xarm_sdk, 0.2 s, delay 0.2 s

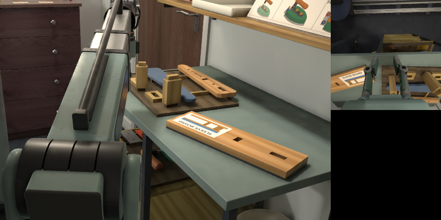R 358 593 125, 0 0 -100, -2 100 0, 39. Base. Camera -71 -475 506, 44 81 -38, 89 -46 5
arm.set_servo_cartesian([358.4, 593.0, 124.6, 180.0, -0.1, -179.1])
arm.set_gripper_position(347)
base.move(0.0, 0.0, 0.0)

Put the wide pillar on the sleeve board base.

arm.set_servo_cartesian([469.2, 610.7, 152.1, 180.1, 0.2, -177.4])
